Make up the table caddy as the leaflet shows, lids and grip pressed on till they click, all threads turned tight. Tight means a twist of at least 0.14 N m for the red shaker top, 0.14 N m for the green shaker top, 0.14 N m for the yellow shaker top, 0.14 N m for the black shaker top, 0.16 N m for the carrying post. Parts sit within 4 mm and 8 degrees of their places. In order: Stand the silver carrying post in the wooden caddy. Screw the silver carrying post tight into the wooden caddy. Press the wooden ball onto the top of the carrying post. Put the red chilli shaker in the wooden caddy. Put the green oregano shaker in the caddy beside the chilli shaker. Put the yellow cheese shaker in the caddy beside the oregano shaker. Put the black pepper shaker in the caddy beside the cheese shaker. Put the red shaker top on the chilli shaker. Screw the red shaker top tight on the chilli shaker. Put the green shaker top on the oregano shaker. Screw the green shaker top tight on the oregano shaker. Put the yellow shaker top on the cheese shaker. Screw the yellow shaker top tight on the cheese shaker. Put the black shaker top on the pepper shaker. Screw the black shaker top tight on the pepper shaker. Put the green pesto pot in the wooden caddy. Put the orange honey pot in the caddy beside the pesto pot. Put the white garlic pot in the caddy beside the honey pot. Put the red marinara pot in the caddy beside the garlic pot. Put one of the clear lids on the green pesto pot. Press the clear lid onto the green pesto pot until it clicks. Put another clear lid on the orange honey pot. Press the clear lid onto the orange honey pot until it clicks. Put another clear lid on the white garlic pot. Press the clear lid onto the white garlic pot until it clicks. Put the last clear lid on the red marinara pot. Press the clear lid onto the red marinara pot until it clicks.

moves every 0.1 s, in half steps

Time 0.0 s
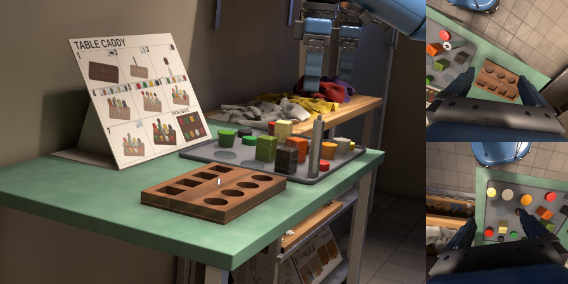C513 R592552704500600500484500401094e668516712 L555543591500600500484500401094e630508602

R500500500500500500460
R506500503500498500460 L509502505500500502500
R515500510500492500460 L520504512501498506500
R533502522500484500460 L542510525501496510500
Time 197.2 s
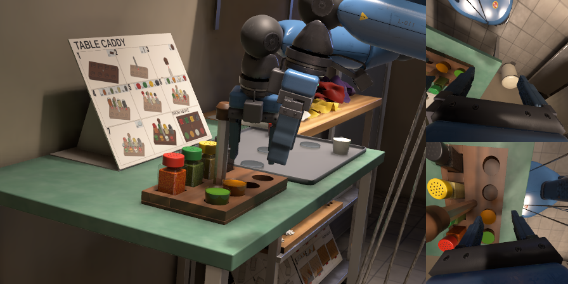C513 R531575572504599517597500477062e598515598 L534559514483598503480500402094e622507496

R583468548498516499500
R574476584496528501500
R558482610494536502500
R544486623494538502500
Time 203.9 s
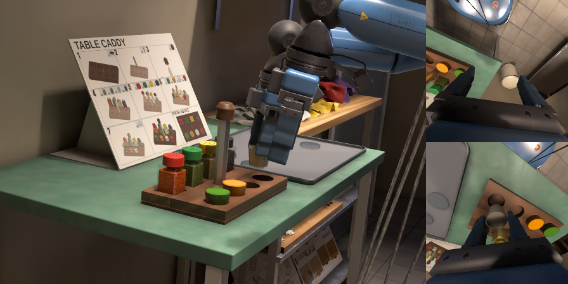C513 R532580597485599497522501403046e620517607 L534559514483598503480500402094e622507496

R474514422497486503500
R484518455
R492520481498496501500
R498512494
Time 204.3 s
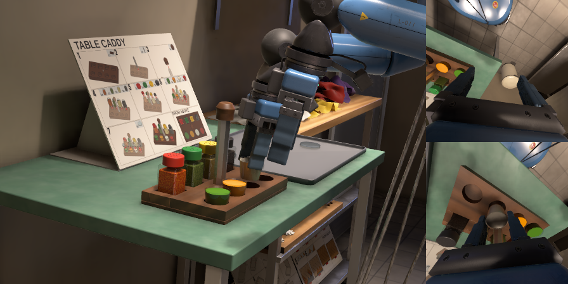C513 R528584586484599495529500404046e615517607 L534559514483598503480500402094e622507496

R500504500
hold
R500500500
hold
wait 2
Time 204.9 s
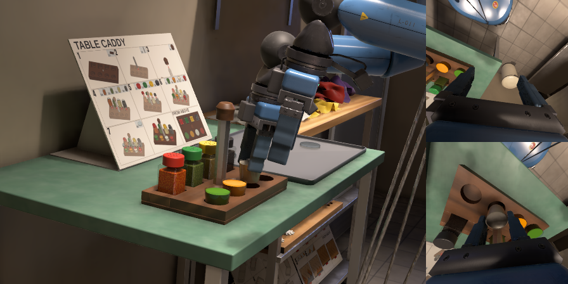C513 R528584586484599495529500404046e615517607 L534559514483598503480500402094e622507496

R500508500
R499516498
R501520498
R500522500
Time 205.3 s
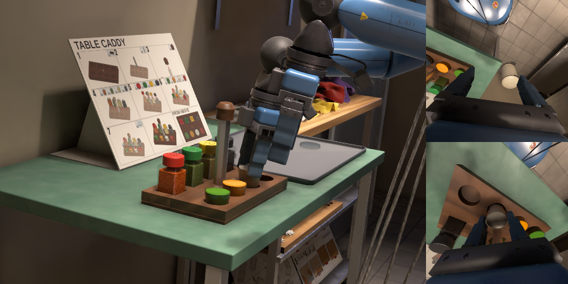C513 R528588585484599495529500404046e614517607 L534559514483598503480500402094e622507496

R500520500
R500514500500500500510
hold
hold
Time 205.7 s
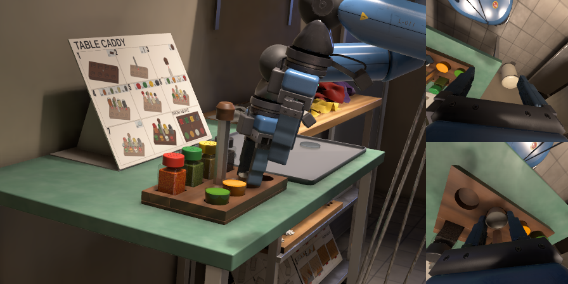C513 R528591586484599495529500404046e614517606 L534559514483598503480500402094e622507496

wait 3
R500500500
hold
hold
R500486500
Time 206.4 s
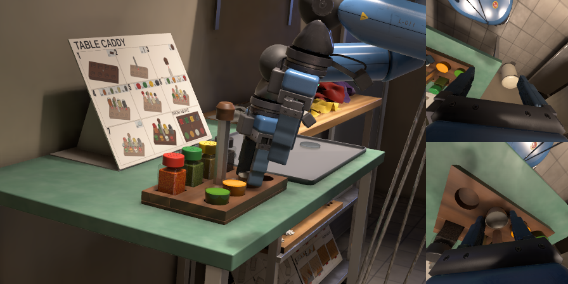C513 R528591586484599495529500404056e614517606 L534559514483598503480500402094e622507496

R501470502500500500507
R505454517500506500500
R510446539500514500500
R518460572500526500500
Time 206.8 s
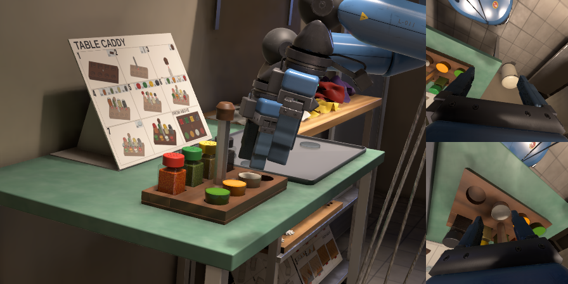C513 R528583588484599495526500403062e617517607 L534559514483598503480500402094e622507496

R525480603500536500500
R530496618500540500500
R531504624502542499500
R530506625502542499500
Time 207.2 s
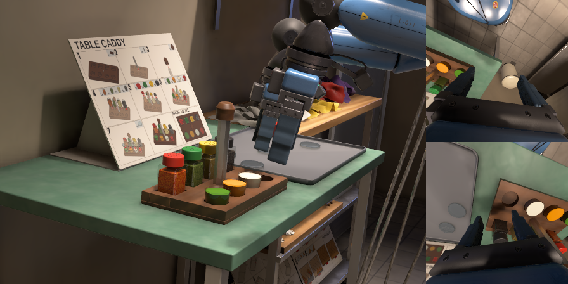C513 R535579614483599500495499400063e624517606 L534559514483598503480500402094e622507496

R528506625502540499500
R528506625502536499500
R526506628502534499500
R524506628502532499500
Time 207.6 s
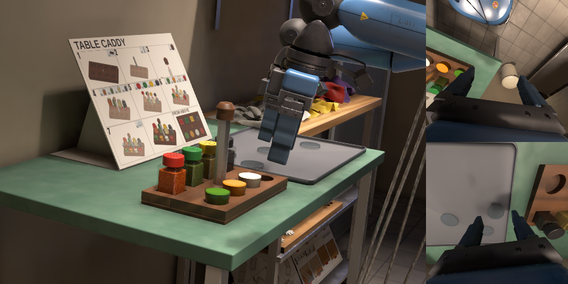C513 R541580642484599505468499405063e622517603 L534559514483598503480500402094e622507496

R524506627502530499500
R522504627502526501500
R522504629502524499500
R522504629502522499500
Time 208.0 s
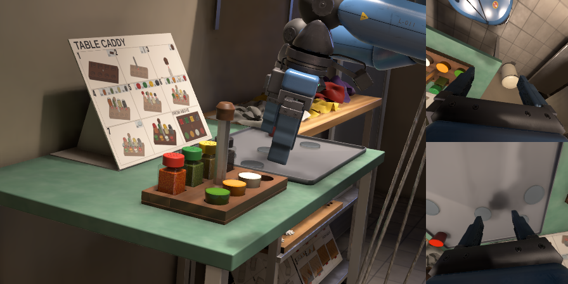C513 R545581666484598508451499413063e612517610 L534559514483598503480500402094e622507496

R520504628502518499500
R518504628502516499500
R516504629502512499500
R514504629502508499500
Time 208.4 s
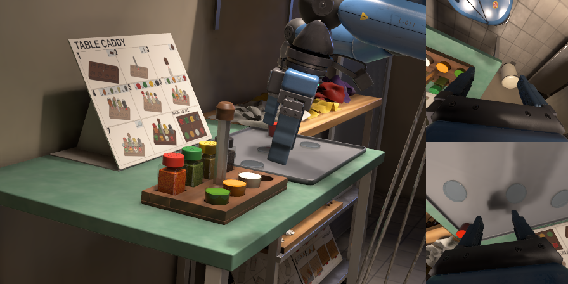C513 R550582694486598510440499420063e603515626 L534559514483598503480500402094e622507496

R514502628
R510502616
R507502600
R506504569
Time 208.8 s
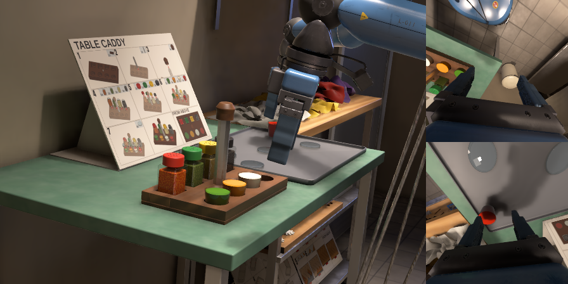C513 R553583723486598511438500422063e595505647 L534559514483598503480500402094e622507496

R503506539
R501504516
R501500504
hold
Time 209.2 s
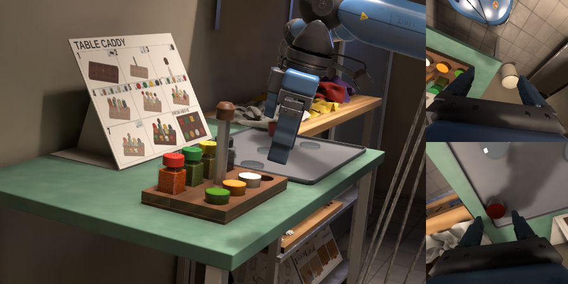C513 R553584729486598511438500422063e594502653 L534559514483598503480500402094e622507496

hold
hold
R500514500
R502528499
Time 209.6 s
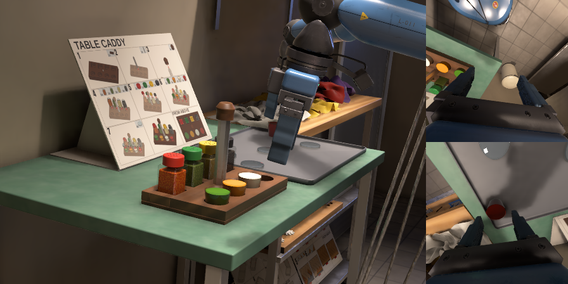C513 R553586728486598511438500422063e593502653 L534559514483598503480500402094e622507496

R502534499
R502530499
R501516502
R500506500499500498500
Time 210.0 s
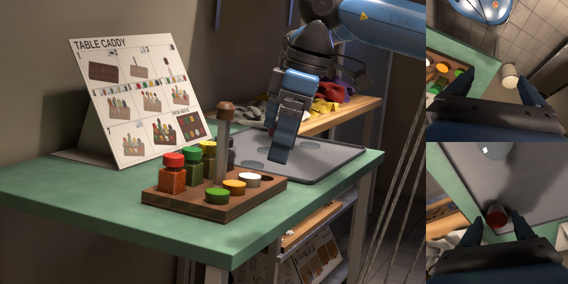C513 R553592728486598511438500422063e592499656 L534559514483598503480500402094e622507496

hold
R500498500500500500500
R500498500500500500481
hold
hold
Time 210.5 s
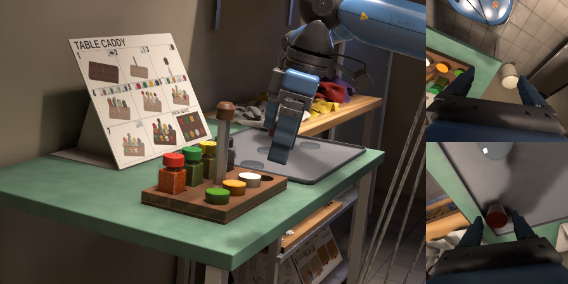C513 R553592728487599511438500422063e592499657 L534559514483598503480500402094e622507496

hold
hold
hold
hold
hold
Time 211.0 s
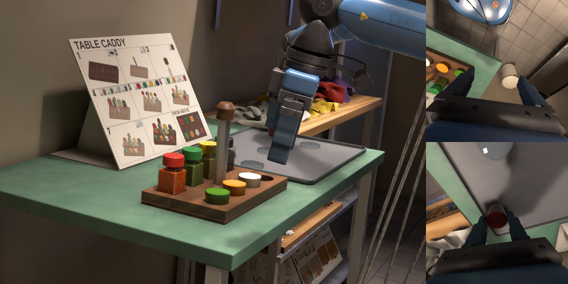C513 R553592728487599511438500422046e592499657 L534559514483598503480500402094e622507496

R500486500
R498474494
R495468468501498502500
R492468438
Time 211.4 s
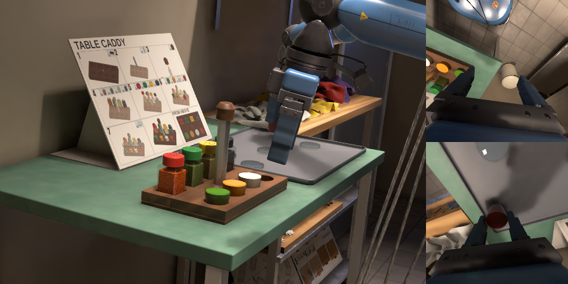C513 R553588727487599511438500422046e594503651 L534559514483598503480499402094e622507496

R486472406501496502500
R482478384501492502500
R481482376500488500500
R479484377500486500500
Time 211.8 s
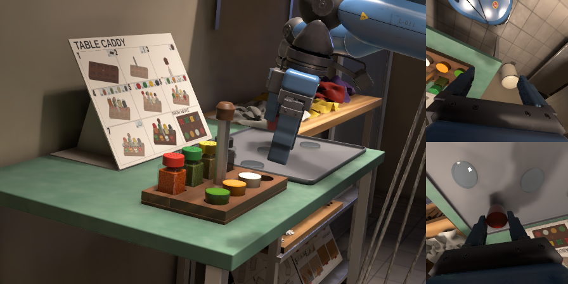C513 R549582702485598511443500418046e601513629 L534559514483598503480500402094e622507496

R479488375500484500500
R481490374498482501500
R483490374499478502500
R483492374499476502500
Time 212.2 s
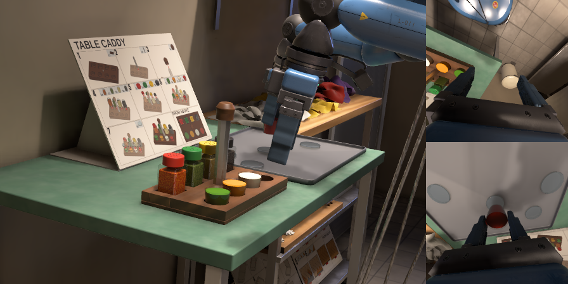C513 R546579678484598509453501412046e610517612 L534559514483598503480499402094e622507496

R483496374498472501500
R483498374498470501500
R483498374498468501500
R483500374500464500500
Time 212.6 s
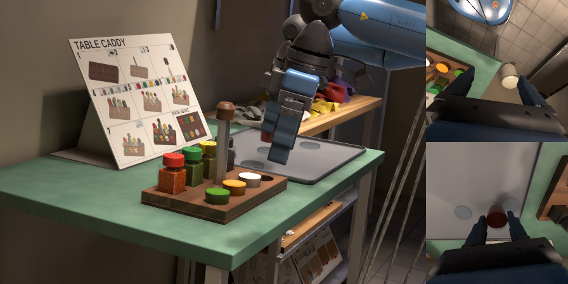C513 R541578647482598505475500403046e621517603 L534559514483598503480500402094e622507496

R484504373499462498500
R485504375498460499500
R485504375498458499500
R486508377498456499500
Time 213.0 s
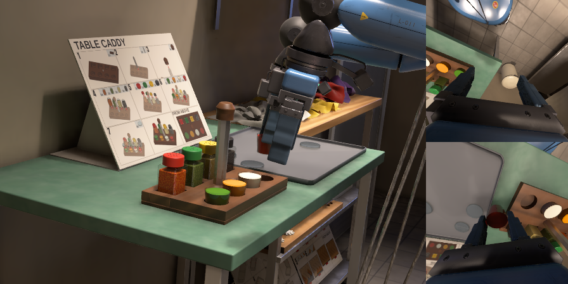C513 R538579620482598500505501400046e627517605 L534559514483598503480500402094e622507496

R486514393498460499500
R488516414498468501500
R494520447498480501500
R497522478
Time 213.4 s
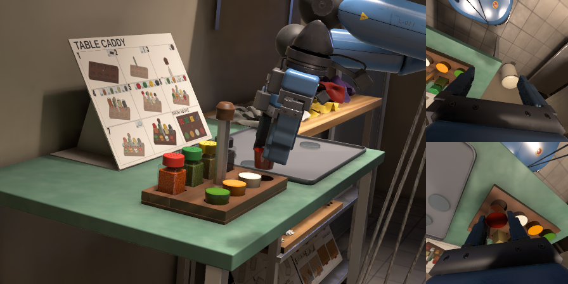C513 R536581602483599496527501404046e625517607 L534559514483598503480500402094e622507496

R500516492
hold
R500500500
hold
hold
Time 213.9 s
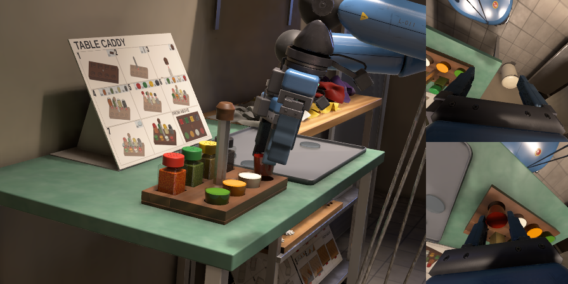C513 R536584601483598495529500404046e625517607 L534559514483598503480500402094e622507496

hold
hold
R500508500
R502516499
R500520500500498500500
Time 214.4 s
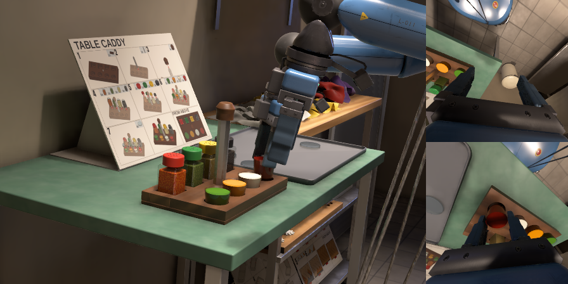C513 R536586601483598495529500404046e625517607 L534559514483598503480500402094e622507496

R500522500
R500520500
R500514500500500500510
R500506500
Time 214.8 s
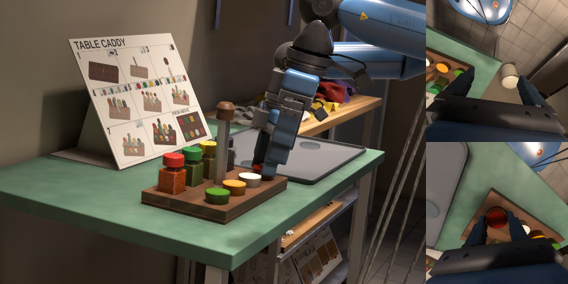C513 R536590601484599495530500404046e624517607 L534559514483598503480500402094e622507496

R500502500
hold
hold
hold
R500486500
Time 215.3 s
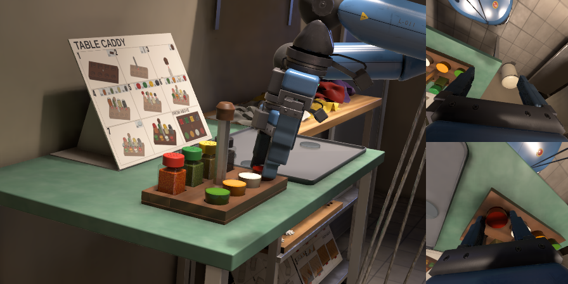C513 R536591601484599495530500404056e624517607 L534559514483598503480500402094e622507496

R501470502500500500512
R502454514501500498500
R502446535503500495500
R502464568503496491500
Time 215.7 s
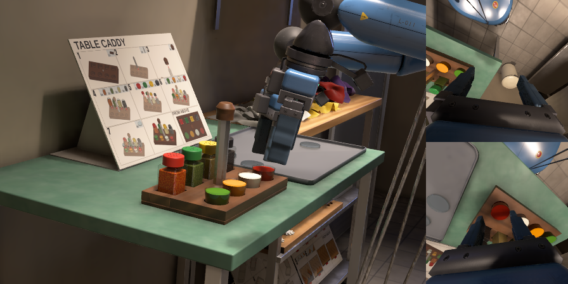C513 R536581604485599496530500404056e625517607 L534559514483598503480500402094e622507496

R501490598504492486500
R495516614504482486500
R492534617507470488500
R491544607507464489500
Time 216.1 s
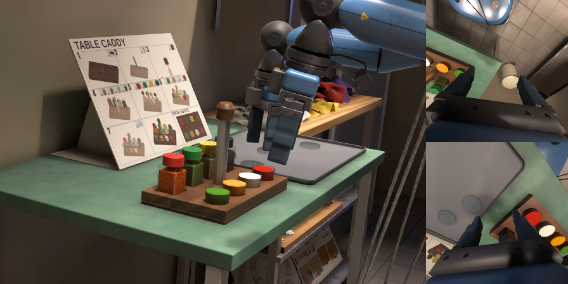C513 R536582625494600497539500408068e615517607 L534559514483598503480500402094e622507496

R489544589506466492500
R491534559505476494500
R495524531503486497500
R498512513
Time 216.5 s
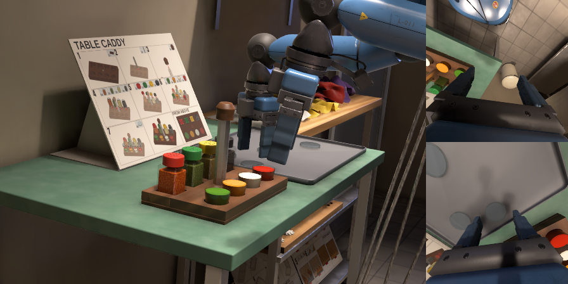C513 R534591642500600499559499419068e606517611 L534559514483598503480500402094e622507496

R501504504502498499500
R500500500
hold
hold
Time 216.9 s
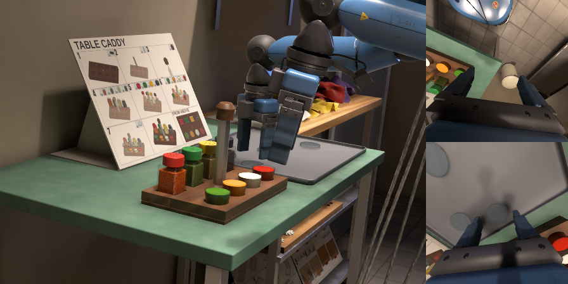C513 R534592642500600500560500420068e605517611 L534559514483598503480500402094e622507496

hold
R499512498
R499526496
R499530498
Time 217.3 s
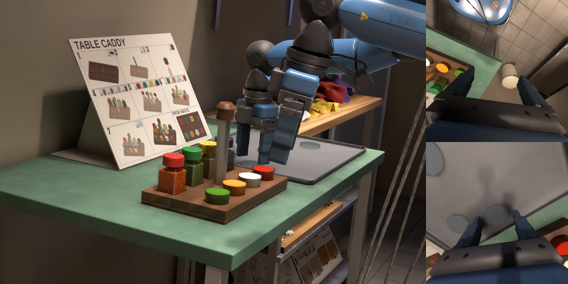C513 R533596642500600500560500420068e605517611 L534559514483598503480500402094e622507496

R500526500
R500516500
hold
hold
hold
